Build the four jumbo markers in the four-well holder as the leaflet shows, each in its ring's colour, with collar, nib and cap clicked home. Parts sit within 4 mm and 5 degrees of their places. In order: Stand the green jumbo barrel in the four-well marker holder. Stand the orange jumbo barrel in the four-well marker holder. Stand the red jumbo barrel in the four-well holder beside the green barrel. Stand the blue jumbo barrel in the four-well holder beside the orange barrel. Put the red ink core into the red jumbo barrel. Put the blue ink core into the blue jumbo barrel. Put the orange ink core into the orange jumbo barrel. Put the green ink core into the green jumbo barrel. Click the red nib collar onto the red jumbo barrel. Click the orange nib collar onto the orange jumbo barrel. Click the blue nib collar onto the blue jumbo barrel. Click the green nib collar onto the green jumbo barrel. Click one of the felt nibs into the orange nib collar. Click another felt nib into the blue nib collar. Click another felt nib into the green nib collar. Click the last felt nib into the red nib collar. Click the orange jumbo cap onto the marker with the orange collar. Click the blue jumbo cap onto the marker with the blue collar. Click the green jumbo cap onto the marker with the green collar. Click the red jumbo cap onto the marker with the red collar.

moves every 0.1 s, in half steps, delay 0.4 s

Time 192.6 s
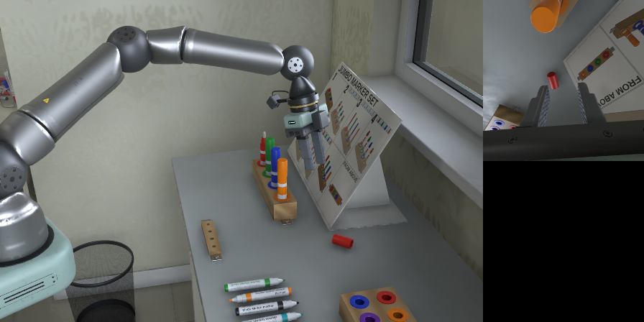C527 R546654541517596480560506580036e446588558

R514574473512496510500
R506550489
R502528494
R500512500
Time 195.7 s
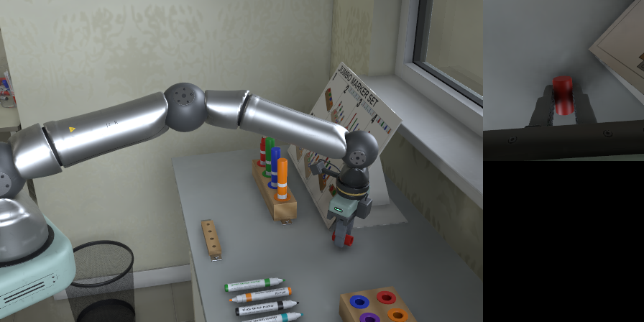C527 R558686521492599506555499584022e475608529

R464432574534558473500e407410543
R461440584540556476500e401416534
R455444592544554477500e402424524
R453452593547550479500e408434513
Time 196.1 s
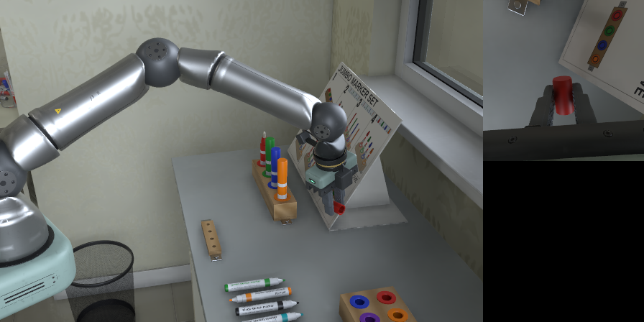C527 R553670531517597519579475556022e460586542

R455458592548546482500
R459468583545538485500
R464478574541530487500
R468484569540528488500
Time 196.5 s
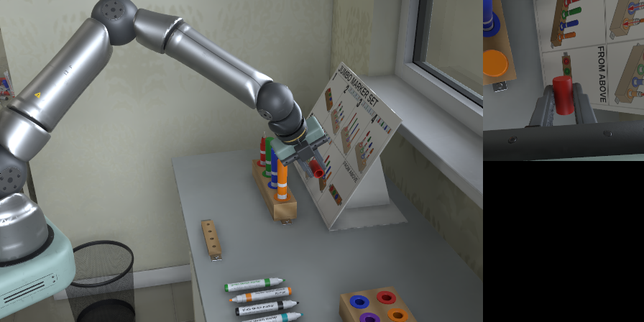C527 R544655549547582533586449507022e438567550

R469484567543526488500e441524555
R469488567547526489500e433552577
R469490570553524488500e432562579
R469490570560524486500e441564568
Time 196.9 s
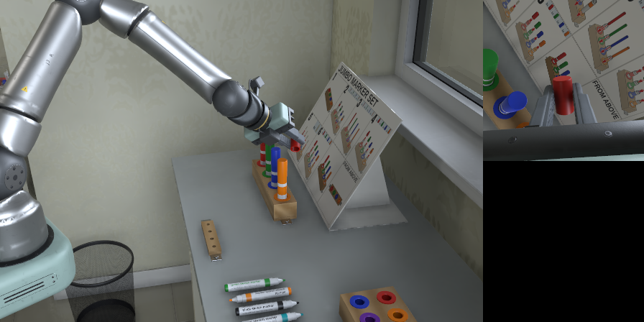C527 R535648568567563541575444463022e422559552

R470494566564522484500e450566560
R471502562567518484500
R473508556565512486500
R483516537546506491500
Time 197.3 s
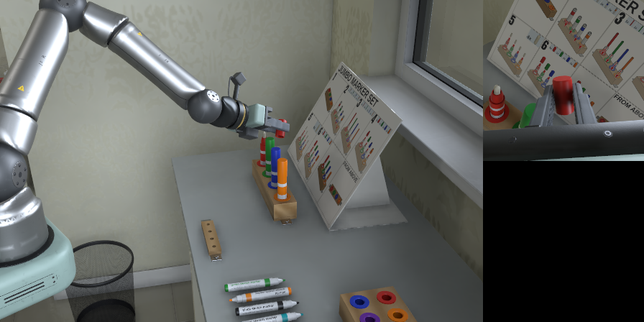C527 R528646583579542545560458432022e409568566

R489524520522504495500
R497528507
R499528504
R501518498
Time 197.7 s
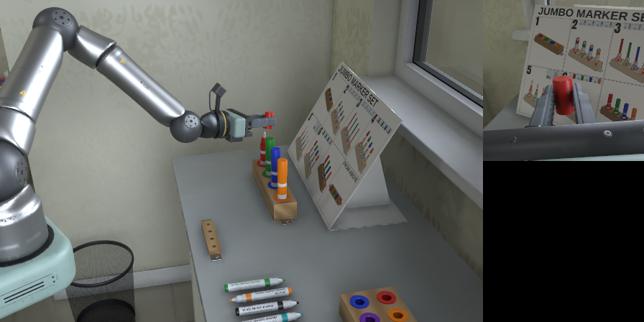C527 R521646597588510546547492412022e400583578

R500506500
hold
hold
hold
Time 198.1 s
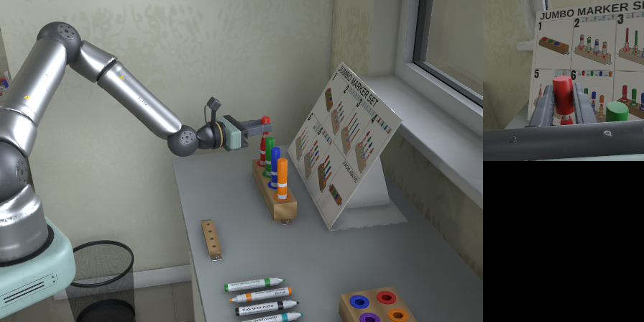C527 R520651600589503545545500411022e399590581

hold
R502504501
R503508500
R503510500
R502510501
R499510502
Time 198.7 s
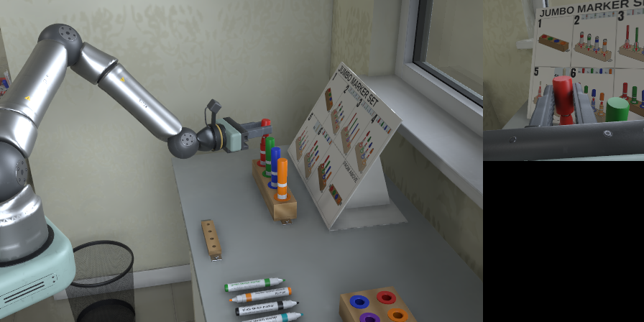C527 R520652600589503545545500411022e399591582

R500510500
R500510500
R500508500
R497506497503500497500
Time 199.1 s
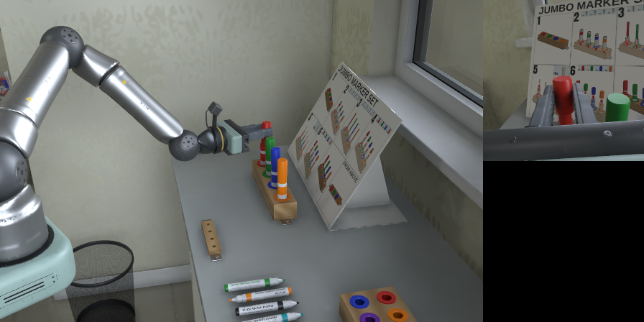C527 R520654600589503545545500411022e400593582

R494506498505500494500
R496506499505500491500e503520505
R497506500505500491500
R500504500506500489500
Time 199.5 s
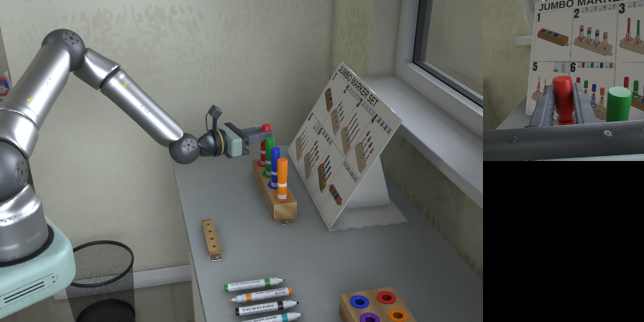C527 R520656600589503545545500411022e400594583

R498502499504500488500
R501506498503500493500
R500510500
R500510500
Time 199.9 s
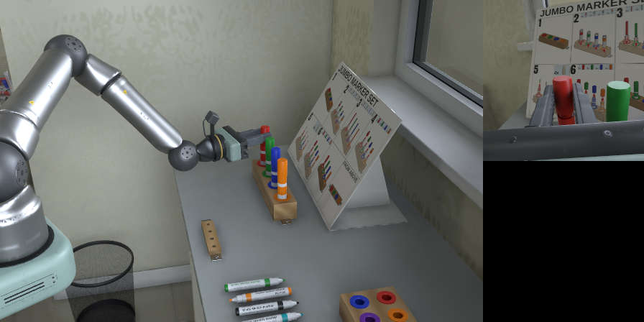C527 R519657599589496545545501411022e401599584

R500514500
R500518500
R500524500
R500528500497500503500
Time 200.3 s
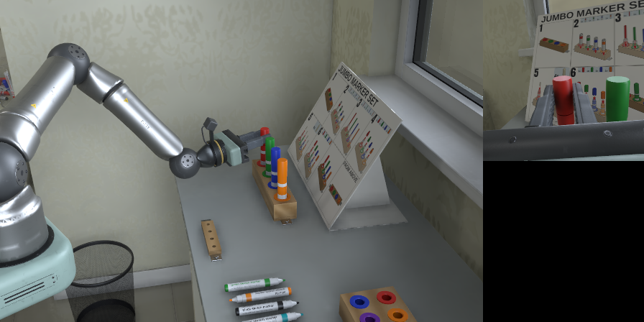C527 R519658599589489545545501411022e401604585

R498530499
R497530500
hold
R499522502
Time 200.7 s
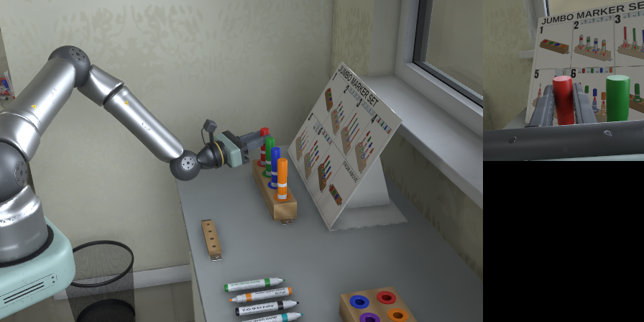C527 R519658599588487545545501411022e402605586

R499516502
R498510499
R498506499
R498502499
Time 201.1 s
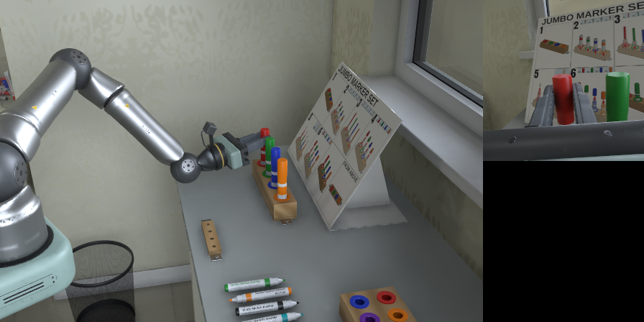C527 R519659599588486545545501411022e402607586

R498500499
hold
hold
R497500500499500502514
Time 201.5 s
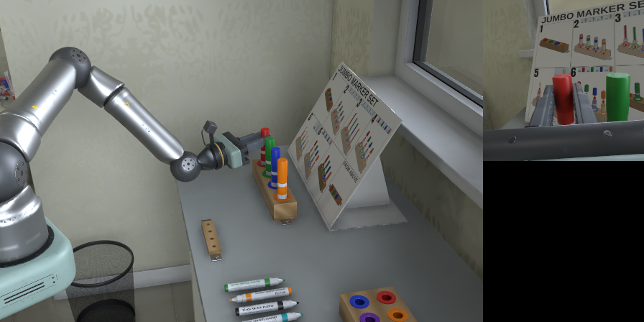C527 R519659599588487545545500411022e401606586

hold
hold
hold
hold
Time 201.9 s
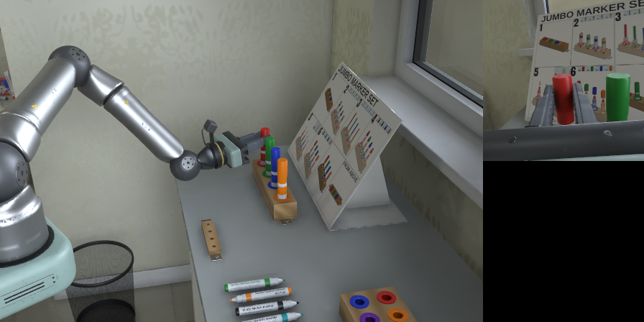C527 R519659599589488545545500411022e401605586

hold
R494492495
R482482491
R467468484
R453456475500500500540
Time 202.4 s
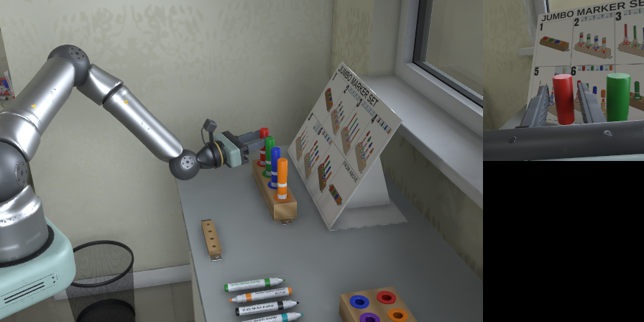C527 R519659599589489545545500411036e401604586

R441440468500500500540e451432481
R432428466500500500540e443418472
R432424463500500500514e439418464
R435428466e440422457
